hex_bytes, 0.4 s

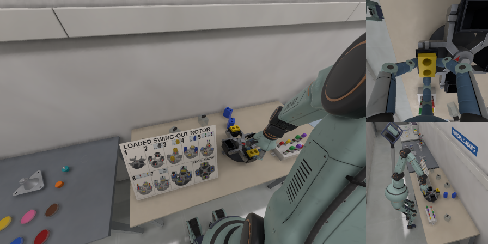R 371 568 321, -1 100 2, 27 -1 96, 37, tips 0 -26 146, 24 13 146, -23 13 146. Base. Camera 683, 0 73 69, 100 0 0

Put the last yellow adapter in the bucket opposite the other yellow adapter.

800800800800800800A8780076480F88B85D81877A85080F800800800
